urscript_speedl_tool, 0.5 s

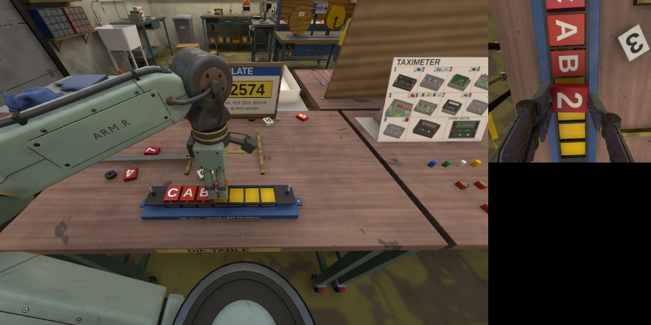R -61 330 258, 0 100 0, 4 0 100, 45. Base. Head 0 45. Camera 421, 0 71 71, 100 0 0

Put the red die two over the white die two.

speedl(in_tool([0.001, -0.002, 0.006, 0.01, 0.01, -0.07]), a=5)
rq_move(180)
set_base([0.000, 0.000, 0.000])
set_head([0.00, 0.00])
